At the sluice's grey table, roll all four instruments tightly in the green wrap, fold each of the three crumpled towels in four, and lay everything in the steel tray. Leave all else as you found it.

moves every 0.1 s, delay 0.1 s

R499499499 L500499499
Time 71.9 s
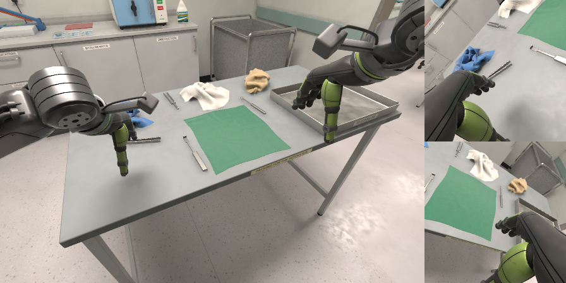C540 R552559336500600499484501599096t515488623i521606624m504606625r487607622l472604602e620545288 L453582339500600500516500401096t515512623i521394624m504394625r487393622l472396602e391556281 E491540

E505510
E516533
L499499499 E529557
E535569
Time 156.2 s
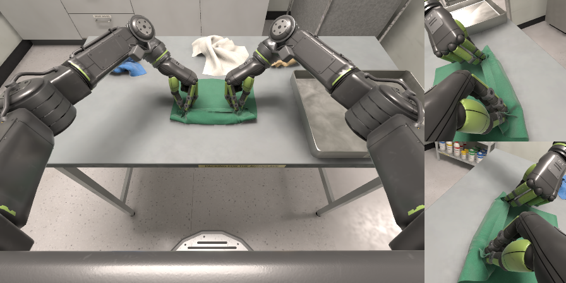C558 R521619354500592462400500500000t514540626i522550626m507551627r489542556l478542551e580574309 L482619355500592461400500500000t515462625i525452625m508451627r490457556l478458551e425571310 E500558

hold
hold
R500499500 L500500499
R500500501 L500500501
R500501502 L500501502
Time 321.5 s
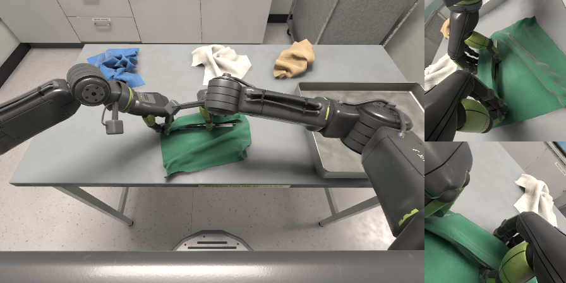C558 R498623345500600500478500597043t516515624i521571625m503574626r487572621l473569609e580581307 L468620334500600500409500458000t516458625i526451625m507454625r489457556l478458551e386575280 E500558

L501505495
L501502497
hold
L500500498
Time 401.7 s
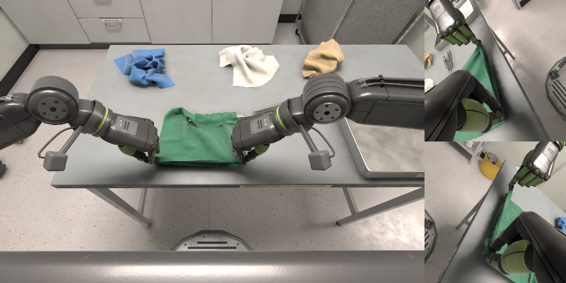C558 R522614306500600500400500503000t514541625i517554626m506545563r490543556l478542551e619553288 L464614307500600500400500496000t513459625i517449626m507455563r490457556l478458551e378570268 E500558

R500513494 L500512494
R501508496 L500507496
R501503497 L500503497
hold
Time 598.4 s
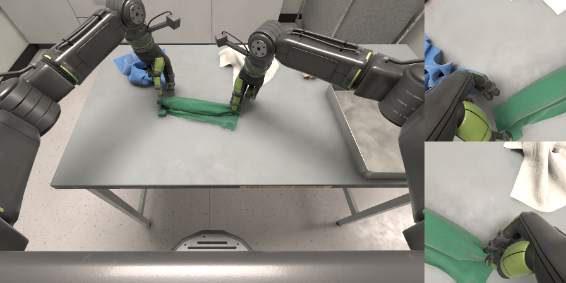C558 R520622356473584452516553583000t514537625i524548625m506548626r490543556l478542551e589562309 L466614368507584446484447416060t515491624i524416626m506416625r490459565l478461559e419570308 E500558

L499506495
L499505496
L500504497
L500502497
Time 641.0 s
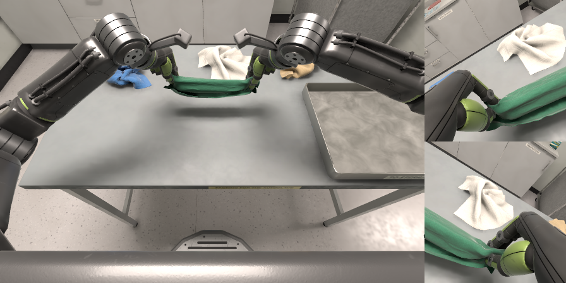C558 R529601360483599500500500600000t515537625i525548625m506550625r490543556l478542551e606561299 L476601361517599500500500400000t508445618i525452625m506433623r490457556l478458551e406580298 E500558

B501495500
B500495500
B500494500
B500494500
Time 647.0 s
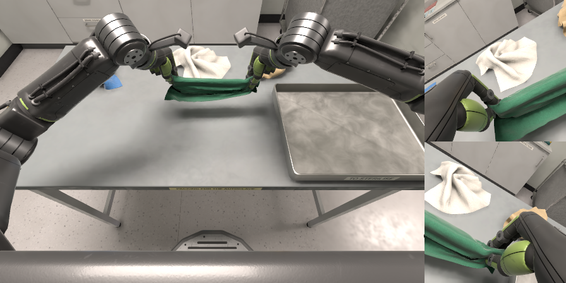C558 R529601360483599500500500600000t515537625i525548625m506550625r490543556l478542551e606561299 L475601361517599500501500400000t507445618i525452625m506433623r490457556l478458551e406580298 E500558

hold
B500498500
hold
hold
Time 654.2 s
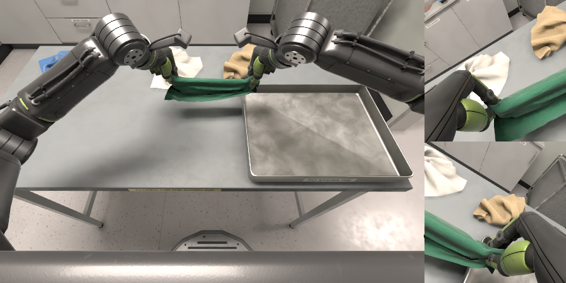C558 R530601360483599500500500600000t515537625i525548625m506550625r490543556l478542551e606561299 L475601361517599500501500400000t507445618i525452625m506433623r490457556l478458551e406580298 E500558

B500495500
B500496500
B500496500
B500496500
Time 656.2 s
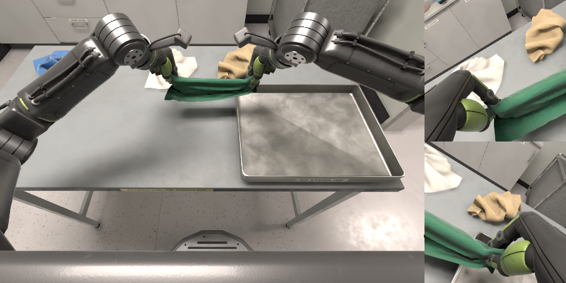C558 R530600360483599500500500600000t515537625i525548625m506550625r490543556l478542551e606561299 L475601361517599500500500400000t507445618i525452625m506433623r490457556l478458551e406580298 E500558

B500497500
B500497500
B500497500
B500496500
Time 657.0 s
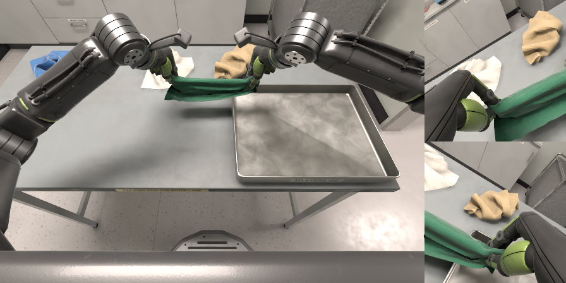C558 R530601360483599500500500600000t515537625i525548625m506550625r490543556l478542551e606561299 L475601361517599500501500400000t507445618i525452625m506433623r490457556l478458551e406580298 E500558

B500495500
B500495500
B500495500
B500495500
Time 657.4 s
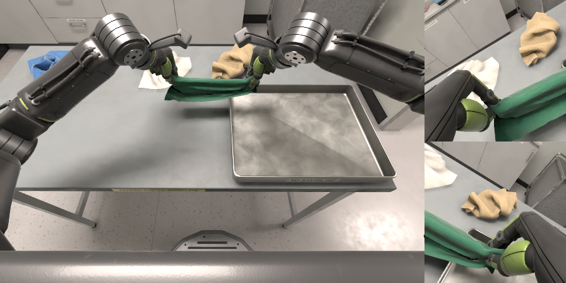C558 R530600360483599500500500600000t515537625i525548625m506550625r490543556l478542551e606561299 L475601361517599500500500400000t507445618i525452625m506433623r490457556l478458551e406580298 E500558

B500494500
B500494500
B500495500
B500495500
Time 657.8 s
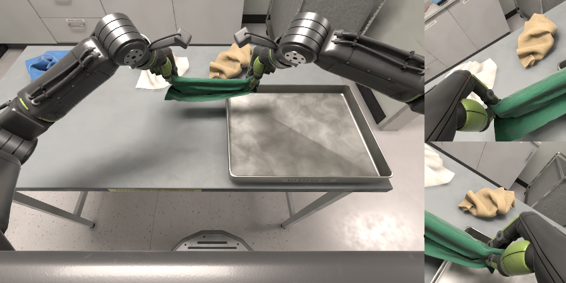C558 R530601360483599500500500600000t515537625i525548625m506550625r490543556l478542551e606561299 L475601361517599500500500400000t507445618i525452625m506433623r490457556l478458551e406580298 E500558

B500495500
B500495500
B501495500
B501495500
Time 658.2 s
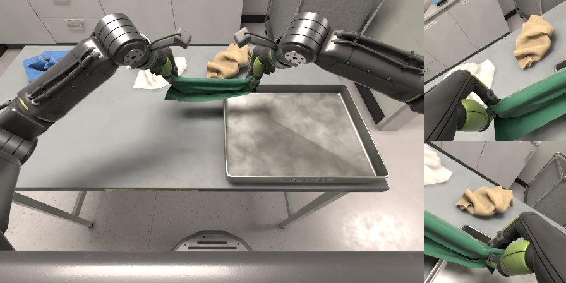C558 R530600360483599500500500600000t515537625i525548625m506550625r490543556l478542551e606561299 L475601361517599500500500400000t507445618i525452625m506433623r490457556l478458551e406580298 E500558

B500495500
B500496500
B500496501
B500496500
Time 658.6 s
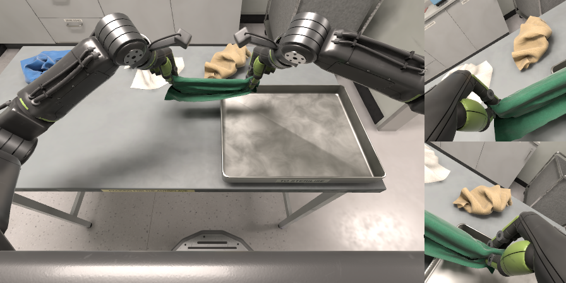C558 R529601360483599500500500600000t515537625i525548625m506550625r490543556l478542551e606561299 L475601361517599500500500400000t507445618i525452625m506433623r490457556l478458551e406580298 E500558

B500496500
B500497500
B500498500
B500498500
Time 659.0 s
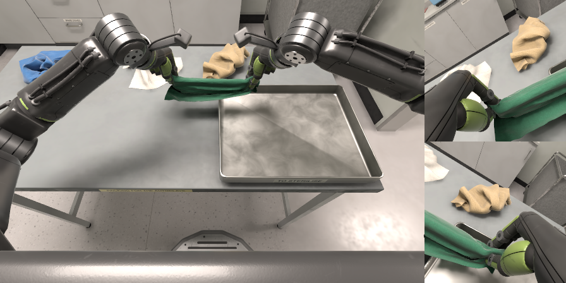C558 R529601360483599500500500600000t515537625i525548625m506550625r490543556l478542551e606561299 L475601361517599500500500400000t507445618i525452625m506433623r490457556l478458551e406580298 E500558

B500498500
hold
B500499500
hold
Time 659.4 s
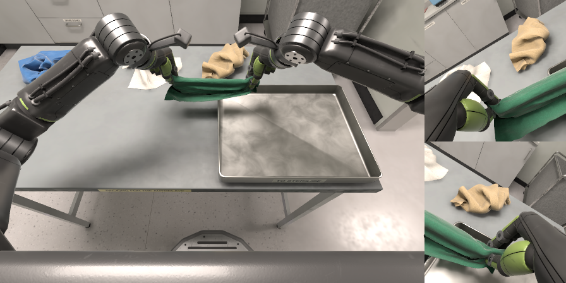C558 R529601360483599500500500600000t515537625i525548625m506550625r490543556l478542551e606561299 L475601361517599500500500400000t507445618i525452625m506433623r490457556l478458551e406580298 E500558

hold
hold
B500499500
hold
B500498500
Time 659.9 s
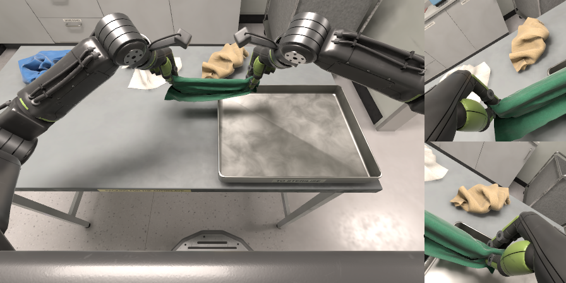C558 R530600360483599500500500600000t515537625i525548625m506550625r490543556l478542551e606561299 L475601361517599500500500400000t507445618i525452625m506433623r490457556l478458551e406580298 E500558

hold
B500498500
B500497500
B500496500
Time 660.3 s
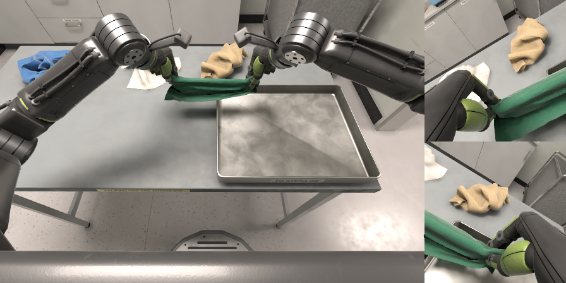C558 R530601360483599500500500600000t515537625i525548625m506550625r490543556l478542551e606561299 L475601361517599500500500400000t507445618i525452625m506433623r490457556l478458551e406580298 E500558

B500496500
B500496500
B500496500
B500496500
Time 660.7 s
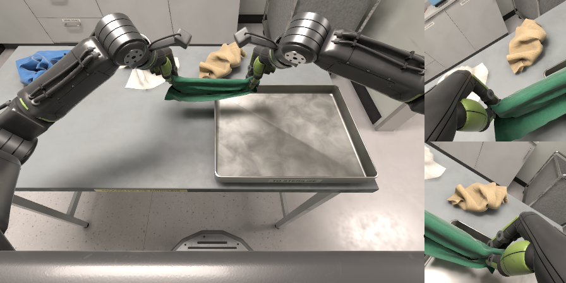C558 R529601360483599500500500600000t515537625i525548625m506550625r490543556l478542551e606561299 L475601361517599500500500400000t507445618i525452625m506433623r490457556l478458551e406580298 E500558

B501496500
B501495500
B500495500
B500495500
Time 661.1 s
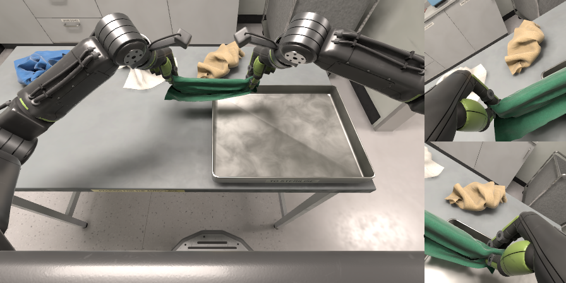C558 R530600360483599500500500600000t515537625i525548625m506550625r490543556l478542551e606561299 L475601361517599500500500400000t507445618i525452625m506433623r490457556l478458551e406580298 E500558

B500495500
B500495500
B500495500
B500494500
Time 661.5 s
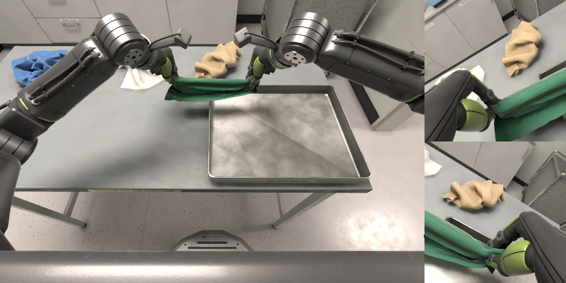C558 R530600360483599500500500600000t515537625i525548625m506550625r490543556l478542551e606561299 L475601361517599500500500400000t507445618i525452625m506433623r490457556l478458551e406580298 E500558

B500494500
B500495500
B500495500
B500495500
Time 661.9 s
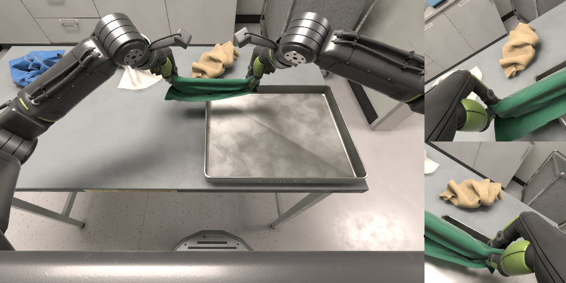C558 R529601360483599500500500600000t515537625i525548625m506550625r490543556l478542551e606561299 L475601361517599500500500400000t507445618i525452625m506433623r490457556l478458551e406580298 E500558

B500495500
B500495500
B500495501
B501496500
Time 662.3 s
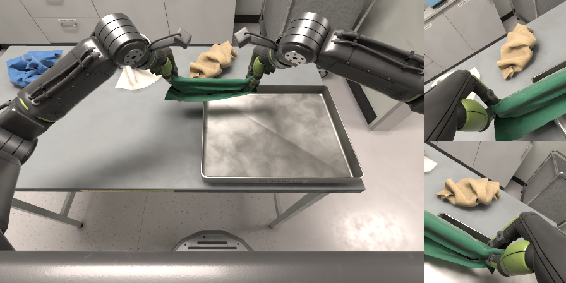C558 R530601360483599500500500600000t515537625i525548625m506550625r490543556l478542551e606561299 L475601361517599500500500400000t507445618i525452625m506433623r490457556l478458551e406580298 E500558

B501496500
B500496500
B500497500
B500497500
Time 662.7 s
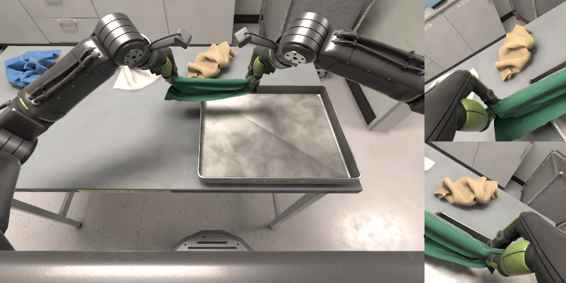C558 R530601360483599500500500600000t515537625i525548625m506550625r490543556l478542551e606561299 L475601361517599500501500400000t507445618i525452625m506433623r490457556l478458551e406580298 E500558

B500497500
hold
B500498500
hold
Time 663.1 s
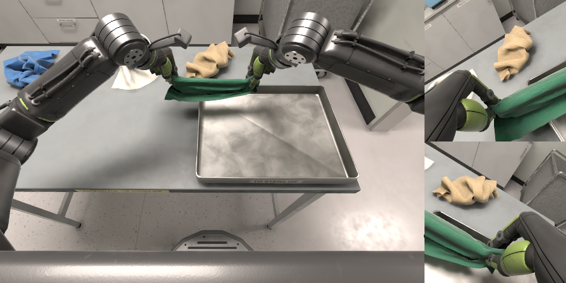C558 R529601360483599500500500600000t515537625i525548625m506550625r490543556l478542551e606561299 L475601361517599500500500400000t507445618i525452625m506433623r490457556l478458551e406580298 E500558

hold
hold
B500499500
hold
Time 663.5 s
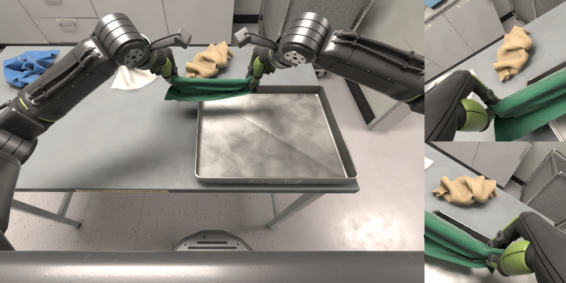C558 R529601360483599500500500600000t515537625i525548625m506550625r490543556l478542551e606561299 L475601361517599500501500400000t507445618i525452625m506433623r490457556l478458551e406580298 E500558

hold
B500499500
hold
B500498500
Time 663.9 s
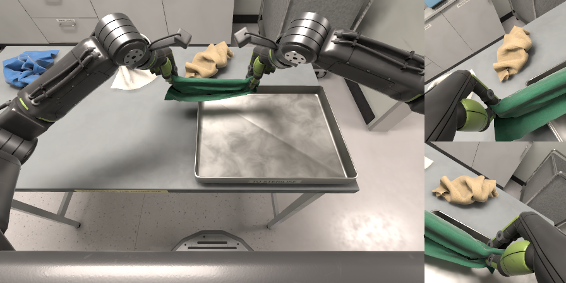C558 R530601360483599500500500600000t515537625i525548625m506550625r490543556l478542551e606561299 L475601361517599500500500400000t507445618i525452625m506433623r490457556l478458551e406580298 E500558

B500497500
B500497500
B500497500
B500497500
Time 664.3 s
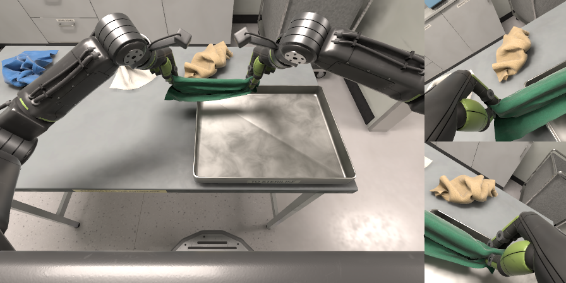C558 R530601360483599500500500600000t515537625i525548625m506550625r490543556l478542551e606561299 L475601361517599500500500400000t507445618i525452625m506433623r490457556l478458551e406580298 E500558

B500496500
B500496500
B500496500
B500496500
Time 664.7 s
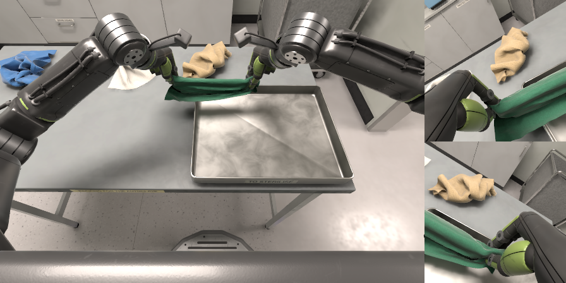C558 R530600360483599500500500600000t515537625i525548625m506550625r490543556l478542551e606561299 L475601361517599500500500400000t507445618i525452625m506433623r490457556l478458551e406580298 E500558

B500495500
B500495500
B501495500
B501495500
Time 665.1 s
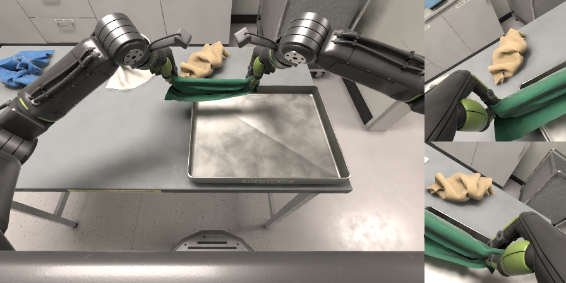C558 R530601360483599500500500600000t515537625i525548625m506550625r490543556l478542551e606561299 L475601361517599500500500400000t507445618i525452625m506433623r490457556l478458551e406580298 E500558

B500494500
B500494500
B500495500
B500495500
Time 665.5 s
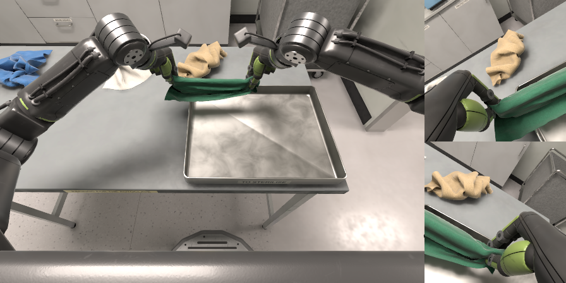C558 R530601360483599500500500600000t515537625i525548625m506550625r490543556l478542551e606561299 L475601361517599500500500400000t507445618i525452625m506433623r490457556l478458551e406580298 E500558

B500495500
B500495500
B500495500
B500495500
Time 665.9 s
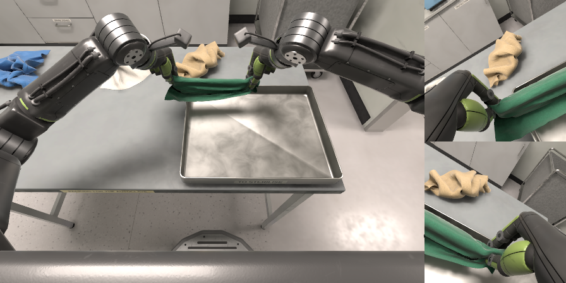C558 R530601360483599500500500600000t515537625i525548625m506550625r490543556l478542551e606561299 L475601361517599500500500400000t507445618i525452625m506433623r490457556l478458551e406580298 E500558

B500495500
B500495500
B500495500
B500496500
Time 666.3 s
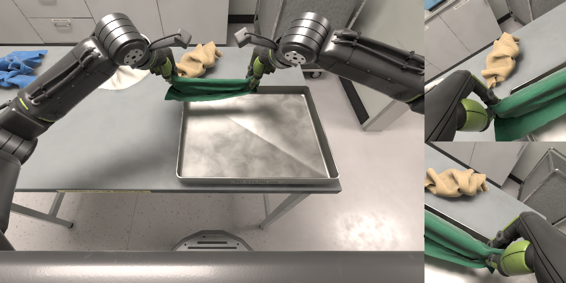C558 R530601360483599500500500600000t515537625i525548625m506550625r490543556l478542551e606561299 L475601361517599500500500400000t507445618i525452625m506433623r490457556l478458551e406580298 E500558

B500496500
B500497500
B500497500
B501497500
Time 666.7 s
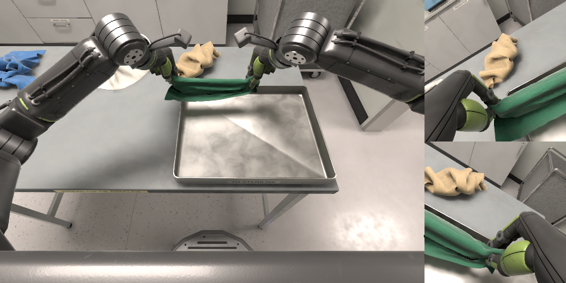C558 R530601360483599500500500600000t515537625i525548625m506550625r490543556l478542551e606561299 L475601361517599500500500400000t507445618i525452625m506433623r490457556l478458551e406580298 E500558

B501497500
hold
B500499500
B500499501
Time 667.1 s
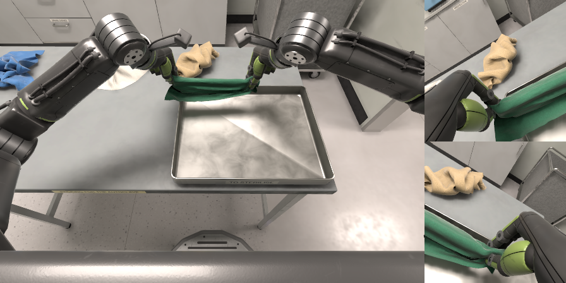C558 R529601360483599500500500600000t515537625i525548625m506550625r490543556l478542551e606561299 L475601361517599500501500400000t507445618i525452625m506433623r490457556l478458551e406580298 E500558

hold
hold
B500499499
B500497499
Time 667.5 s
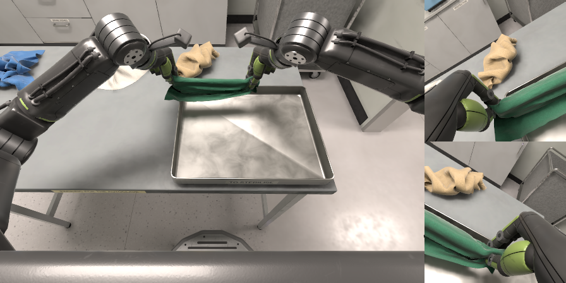C558 R530600360483599500500500600000t515537625i525548625m506550625r490543556l478542551e606561299 L475601361517599500500500400000t507445618i525452625m506433623r490457556l478458551e406580298 E500558

B500496500
B500494501
B500492500
B500491500
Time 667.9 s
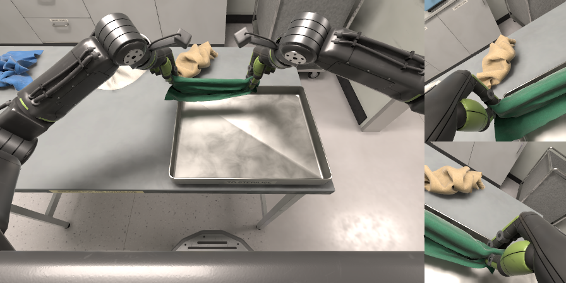C558 R530600360483599500500500600000t515537625i525548625m506550625r490543556l478542551e607561299 L475601361517599500500500400000t507445618i525452625m506433623r490457556l478458551e406580298 E500558

B500490500
B500488500
B500486500
B501485500
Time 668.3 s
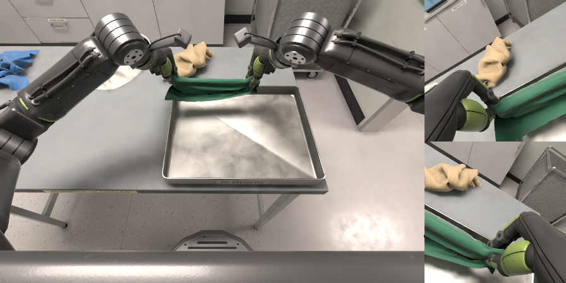C558 R530600360483599500500500600000t515537625i525548625m506550625r490543556l478542551e607561299 L475601361517599500500500400000t507445618i525452625m506433623r490457556l478458551e406580298 E500558

B501485500
B500485500
B500484500
B500483500
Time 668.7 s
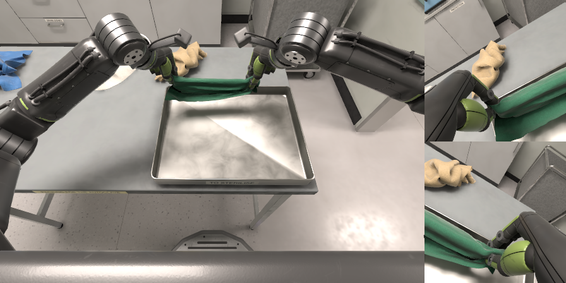C558 R529601360483599500500500600000t515537625i525548625m506550625r490543556l478542551e606561299 L475601361517599500500500400000t507445618i525452625m506433623r490457556l478458551e406580298 E500558

B501483500
B501483501
B501483501
B500484500
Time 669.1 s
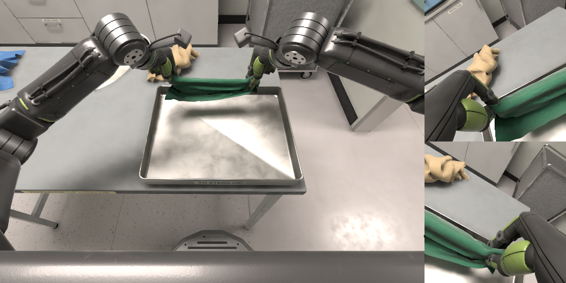C558 R530600360483599500500500600000t515537625i525548625m506550625r490543556l478542551e606561299 L475601361517599500501500400000t507445618i525452625m506433623r490457556l478458551e406580298 E500558

B500485500
B500485500
B500486500
B500488500
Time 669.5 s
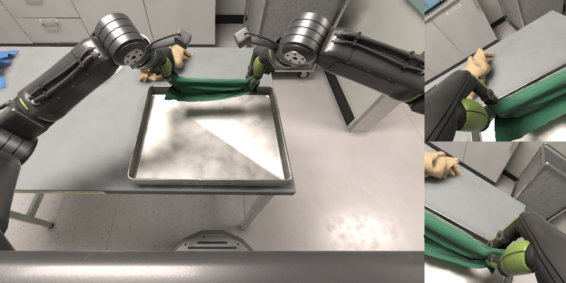C558 R530600360483599500500500600000t515537625i525548625m506550625r490543556l478542551e606561299 L475601361517599500500500400000t507445618i525452625m506433623r490457556l478458551e406580298 E500558

B501489500
B501490500
B500492500
B500494500
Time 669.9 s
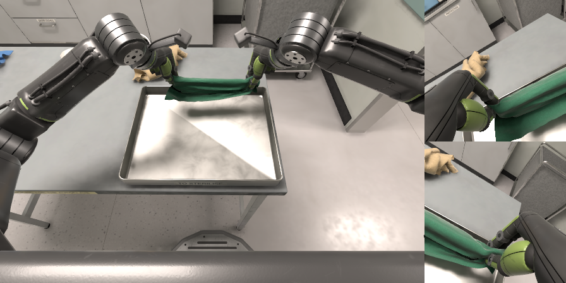C558 R530601360483599500500500600000t515537625i525548625m506550625r490543556l478542551e606561299 L475601361517599500501500400000t507445618i525452625m506433623r490457556l478458551e406580298 E500558

B500496500
B500497500
hold
hold
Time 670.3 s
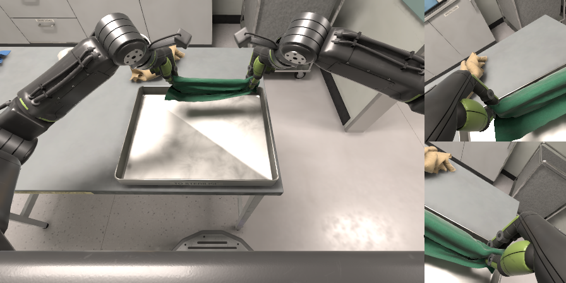C558 R529600360483599500500500600000t515537625i525548625m506550625r490543556l478542551e606561299 L475601361517599500500500400000t507445618i525452625m506433623r490457556l478458551e406580298 E500558

hold
R500500499 L500500499
R501502499499500500500 L500502500499500500500
R502505500 L501505500
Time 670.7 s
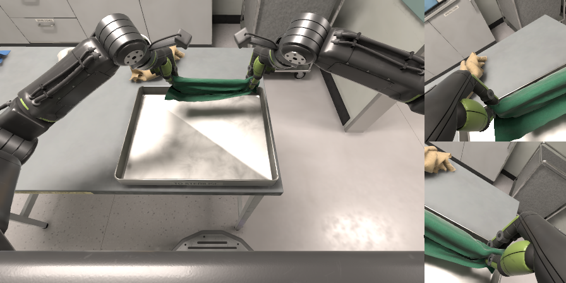C558 R530601360483599500500500600000t515537625i525548625m506550625r490543556l478542551e606561299 L476601361517599500501500400000t507445618i525452625m506433623r490457556l478458551e406580298 E500558

R502508501498500500500 L501507501498501500500
R502510501498501500500 L501509502
R502512501498501500500 L500511502498501499500
R502513501 L500512502
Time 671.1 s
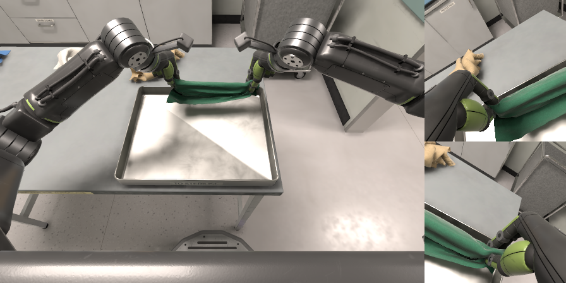C558 R530605360483598497501503600000t515537625i525548625m506550625r490543556l478542551e606563299 L476605362517599497500497400000t507445618i525452625m506433623r490457556l478458551e407581298 E500558

R502513502 L500512502500500500500
R502512502502500500500 L500512501502500500500
R501512502 L500512501
R501511501502500500500 L499511501502500500500
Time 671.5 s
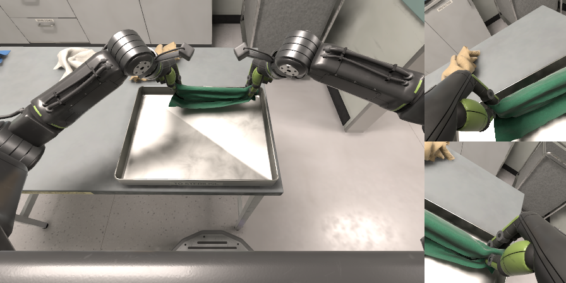C558 R531611362483598498501503600000t515537625i525548625m506550625r490543556l478542551e606565298 L476611363517598497499497400000t507445618i525452625m506433623r490457556l478458551e407584297 E500558

R501509501502500500500 L499509502502500500500
R501506501502500500500 L499506501502500500500
R501503500 L499503500
hold
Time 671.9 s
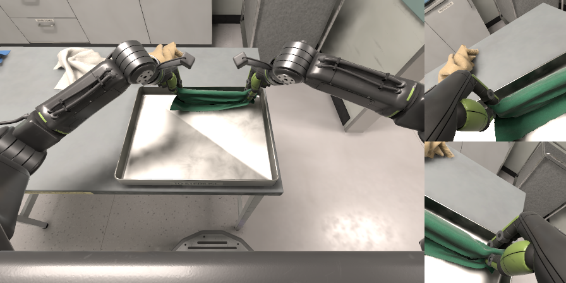C558 R531615362483598500501501600000t515537625i525548625m506550625r490543556l478542551e606568298 L476615364518598500499500400000t507445618i525452625m506433623r490457556l478458551e407586295 E500558

R501499499
hold
hold
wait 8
R501499499501500500500 L499499499501500500500
